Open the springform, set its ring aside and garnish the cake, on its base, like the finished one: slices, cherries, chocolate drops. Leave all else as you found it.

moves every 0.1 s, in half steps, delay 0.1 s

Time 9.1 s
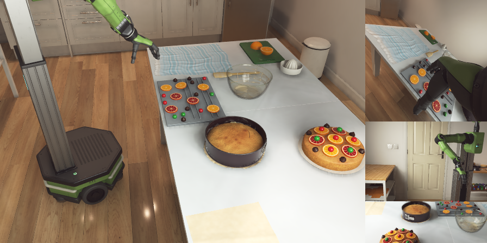C537 R452673608500600500587500549096t515488623i521606624m504606625r487607622e418574544

hold
B500500498
B500500491
B500500481
B500500471
B500500462
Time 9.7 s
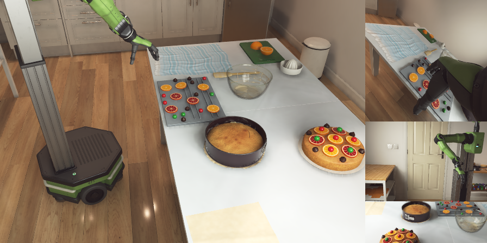C537 R450673602500600500589500545096t515488623i521606624m504606625r487607622e413574540

R499500498 B500500453
B500500445
B500500438
B500500432
R499500498 B500500427
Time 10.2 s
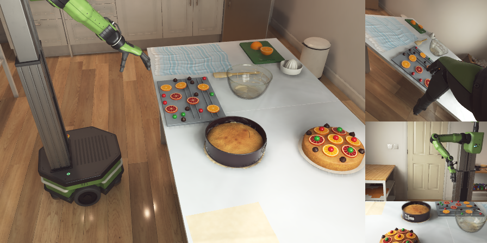C537 R440673579500600500596500526096t515488623i521606624m504606625r487607622e391574525

B500500423
B500500419
B500500416
B500500414
B500500414
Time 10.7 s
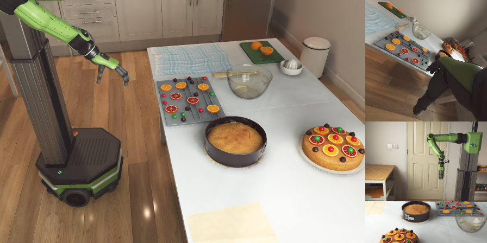C537 R417674550500600500600500497096t515488623i521606624m504606625r487607622e354574513

B500500415
B500500417
B500500420
B500500424
B500500430
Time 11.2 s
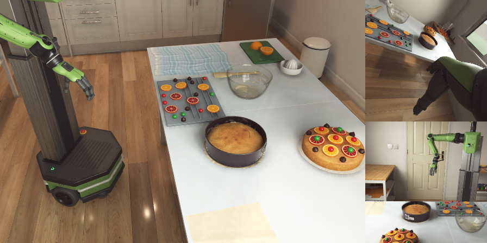C537 R387674529500600500595500468096t515488623i521606624m504606625r487607622e316574512

B500500435
B500500442
B500500450
B500500459
R502498502 B500500467
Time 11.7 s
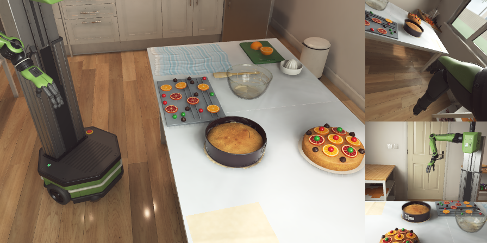C537 R363674520500600500586500450096t515488623i521606624m504606625r487607622e291574518

B500500476
B500500486
B501500494
R502500500 B506500497
B515500494
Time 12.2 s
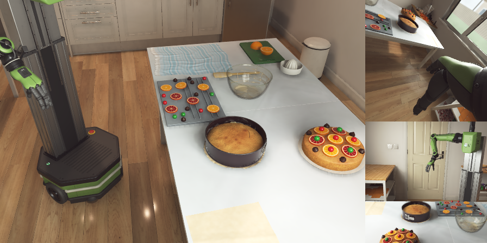C537 R358673519500600500584500445096t515488623i521606624m504606625r487607622e285574519

B526500489
B536499483
B545499479
B552499477
B559499475
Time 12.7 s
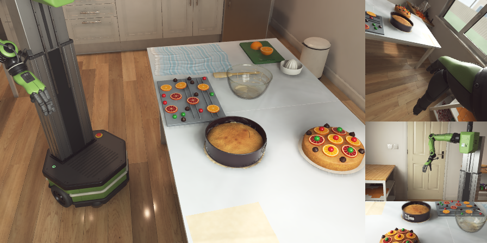C537 R366673506500600500580500441096t515488623i521606624m504606625r487607622e294574511

B564498471
B568498469
B571498469
B572498469
B572498468
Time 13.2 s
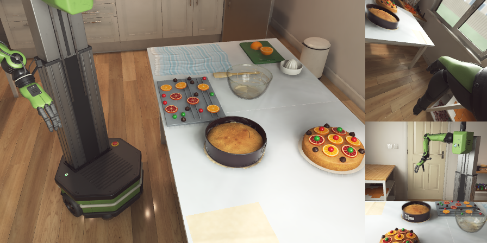C537 R380673482500600500573500432096t515488623i521606624m504606625r487607622e309574496

B570498469
B567498470
B562498472
B556498475
B549499479
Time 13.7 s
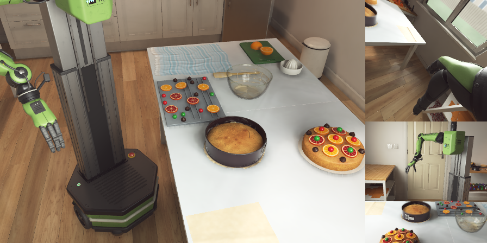C537 R391674458500600500566500425096t515488623i521606624m504606625r487607622e321574479

B541499483
R499498502 B532499486
B521499490
B511500496
B504500502
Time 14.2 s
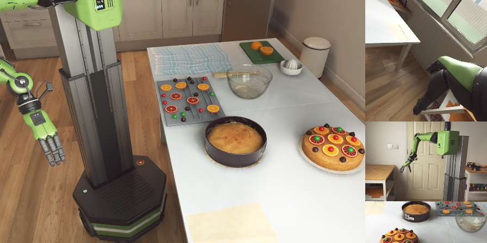C537 R395674447500600500562500422096t515488623i521606624m504606625r487607622e326574471

B504500509
B507500520
B511500532
B515500544
R505500497 B518500553
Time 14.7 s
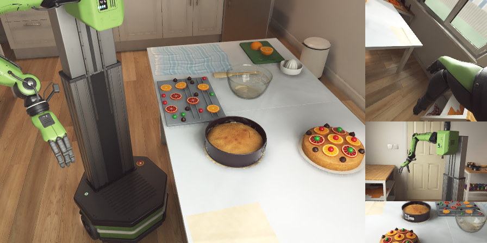C537 R407673444500600500568500427096t515488623i521606624m504606625r487607622e337574462

B521501562
R502498502 B523501570
B526501577
B527502581
B529502586
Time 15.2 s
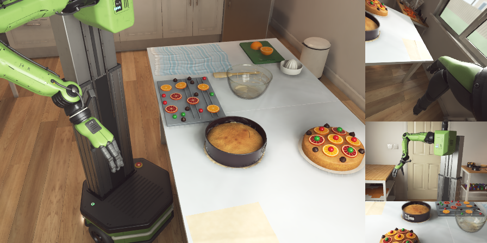C537 R447673438500600500584500446096t515488623i521606624m504606625r487607622e375573439

B529502587
B529502585
B528502584
B527502581
B525502576
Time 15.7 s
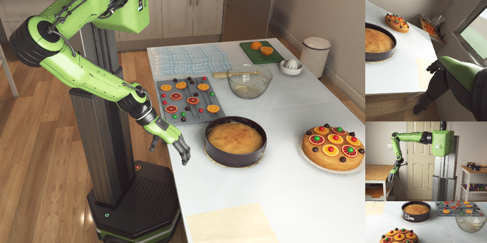C537 R495673445500600500596500473096t515488623i521606624m504606625r487607622e426573424

B523502569
B521502560
B517501550
B514501539
B510501529
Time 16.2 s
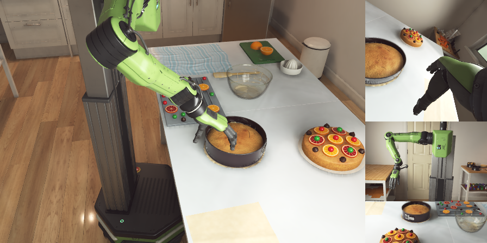C537 R526673459500600500600500493096t515488623i521606624m504606625r487607622e463573424

R496500500 B507501518
hold
hold
hold
hold
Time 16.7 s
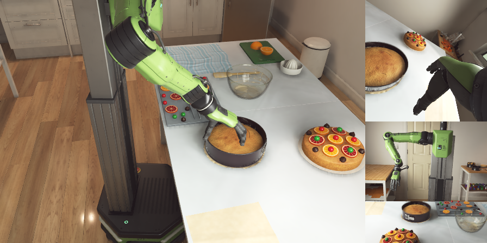C537 R531673461500600500600500496096t515488623i521606624m504606625r487607622e468574424

hold
hold
hold
hold
B500500500
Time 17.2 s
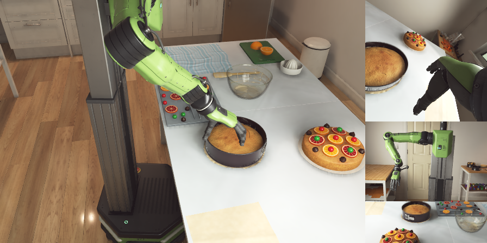C537 R531673461500600500600500496096t515488623i521606624m504606625r487607622e468574424

Ri499500500m500491500r500498500
Ri497500500m500470494r500475500
Ri495500500m501447474r501445484
Ri495500500m502450453r502441459
Rm502471457r503462446
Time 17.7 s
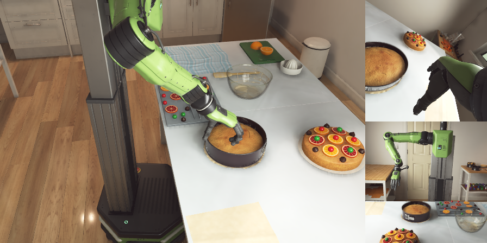C537 R531673461500600500600500496076t515488623i516605624m505553599r488552605e468574424

Rr501489464
Rr501499484
Rm500499498r500500495
hold
Rr500500499
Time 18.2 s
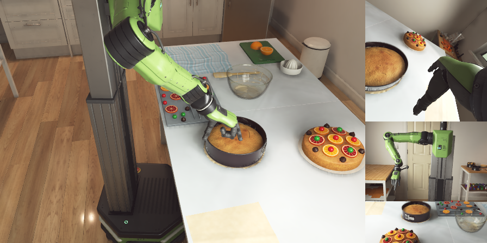C537 R531673461500600500600500496072t515488623i515605624m506543574r490540566e468574424

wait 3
R502500501505504496500t500502501i500494502
R503500502512510493500t500510502i500484502
R506502502517514489500t500512501i500484501
R508502503518516488500t500513501
R511502505520520484500
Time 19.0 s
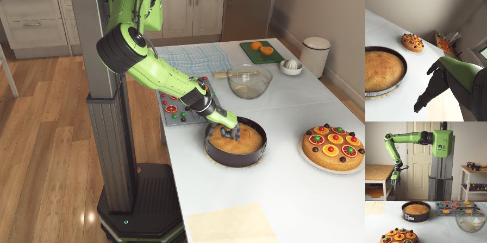C537 R532674462506599508599495489055t515497625i515589626m506543574r490540566e459581425

R513504509521524483500
R515506510521526483500
R517506511518526483500t500501500i500493500m500500499r500500499
R523506513515528484500t500500499i500501500m500500501r500499500
R527506517515530484500t500501499i500502500m500500501r500499500
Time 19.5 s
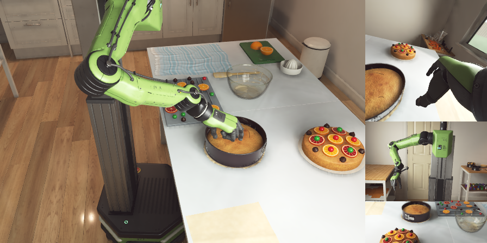C537 R536675464523595522593485466045t515504625i515585625m506543574r490540566e442603433

R530506520513532487500r500500501
R534508522511534490500t500501500
R540508523509536497500r500501500
R546510528509536501500m500500499
R553510532508532510500
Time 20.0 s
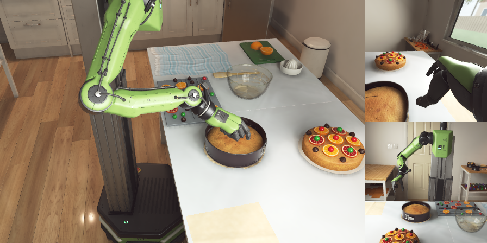C537 R545676470538590522577483438046t515505624i515589625m506543575r490540566e438633456

R558510533508528517500
R559508531507524526500
R555508529508518532500
R554508528507512533500
R551508524508506536500
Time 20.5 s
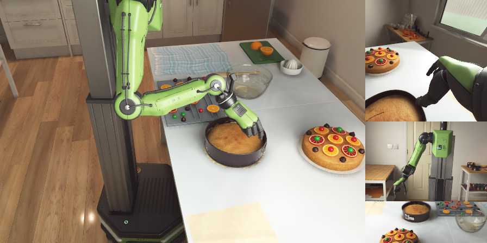C537 R559679478524595522563502422046t515505624i515589625m506543574r490541566e463651480

R548508522507502538500
R543508521508500536500
R542508520508498536500
R540506519508496536500
R541506517509494534500
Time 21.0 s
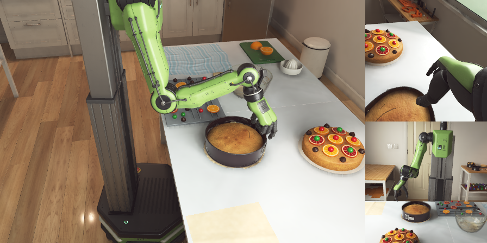C537 R570681484493596528558527423046t515505624i515589625m506543574r490541566e490649490

R541508517509494534500
R543508518511492534500
R544508521511490534500
R544510521512490529500
R542510520511490527500
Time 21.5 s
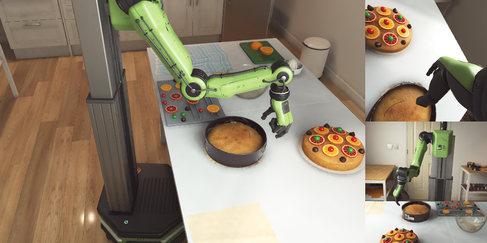C537 R580683489462585536551551431046t515505624i515589625m506543574r490541566e514637495

R542510520510488521500
R539508521510488514500
R536510521507490507500
R533510519506490502500
R526506515504492501500
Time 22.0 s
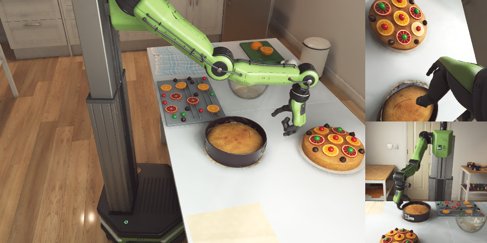C537 R590685495447576538549564441046t515505624i515589625m506543574r490541566e532618498

R517504511504494498500
R508504505
R503506502
hold
R500502500
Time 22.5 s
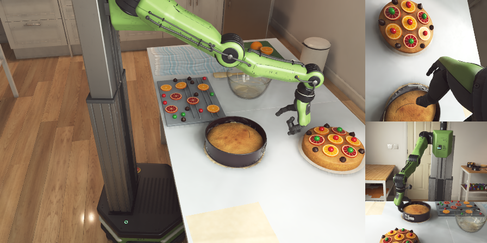C537 R593686497446575537552565444046t515505624i515589625m506543574r490541566e536612499

hold
hold
R495502504500498500500
R490504508501494498500
R480508520501488496500
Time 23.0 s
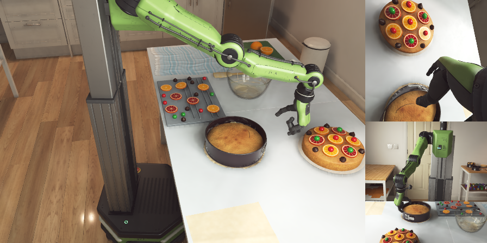C537 R593687498446576536553565445046t515505624i515589625m506543574r490541566e534615499

R469512530502480494500
R453520543504474493500
R447526549505470492500
R448536547505472492500
R456544538504478493500
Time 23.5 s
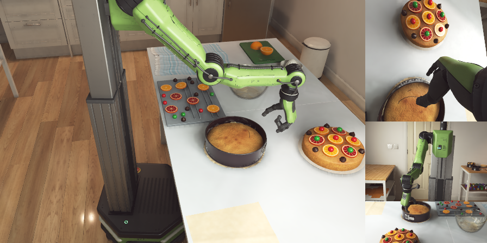C537 R581692507444579527568562461046t515505624i515589625m506543574r490541566e518635505

R472550525504488498500
R482548512
R490532505501500498500
R488518504
R493512503
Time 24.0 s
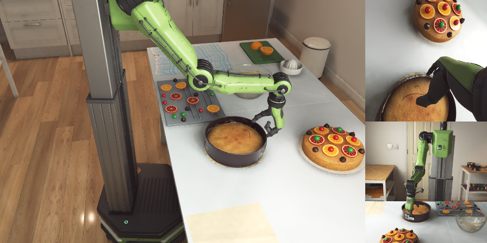C537 R576702511444579525571561466046t515505624i515589625m506543574r490541566e512640507

R496516502
R499520502
R500520500
R498522499
R497524501
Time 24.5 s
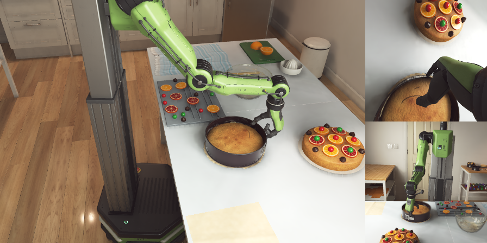C537 R577705510446580525572560466043t515505624i515582625m506543574r490541566e513639507

R497524501i500508500
R497522501i500512501
R496520502i500516501
R498518503i500520500
R499520502i500524499
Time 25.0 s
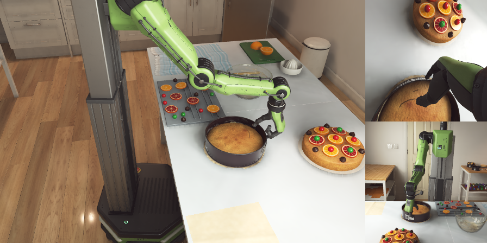C537 R578706510446580525573559465039t515505624i515575626m506543574r490541566e515638506

R502520501i500527498
R502520501501500506500i500530498
R503518499i500533497
R506518499i500536496
R508518495499500504500i500539494
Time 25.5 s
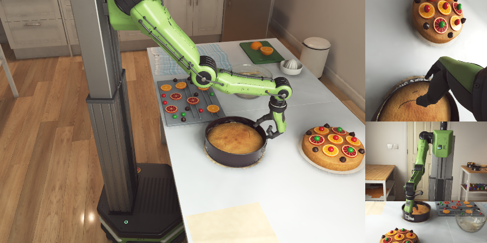C537 R579706509445580524572560465039t515505624i516575626m506543574r490541566e517636506

R509518489i500540493
R509520482498500506500i500541492
R510518478i500516496
R519496472497500501500i500484504
R510496466497500501500i500476506
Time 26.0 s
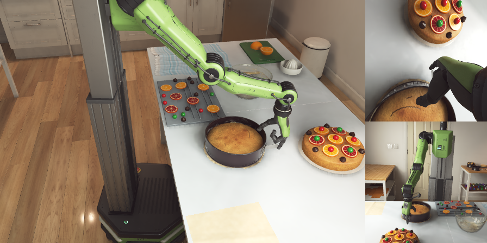C537 R583709504444579523571561464056t515505624i515608622m506543574r490541566e523631504

R505496463496500502500i500480504
R501500462496500502500i500484502
R497500467i500495500
R495494478497500501500
R495486490i500502500
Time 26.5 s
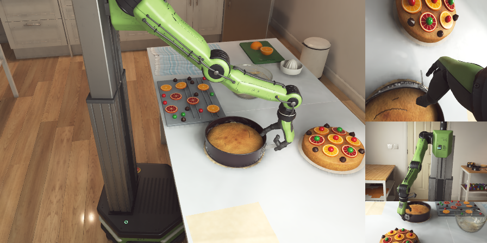C537 R583708496443579521570561463045t515505624i516587625m506543574r490541566e525628500

R497474498
R500460500
R502436501498498499500
R500418500
R499422502499500502500
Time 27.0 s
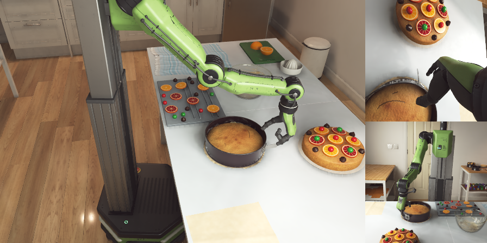C537 R583695495443580520571560462046t515505624i516588625m506543574r490541566e520633499

R499442502
R499470502
hold
hold
hold
R498512513501500498500
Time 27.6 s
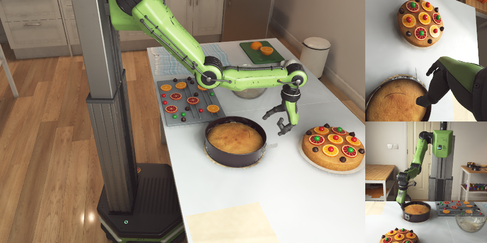C537 R583687495442579520570560462046t515505624i516588625m506543574r490541566e520633499

R494528527504500498500
R490546544506500499500
R488558552506500499500
R490562541506500499500
R494560524
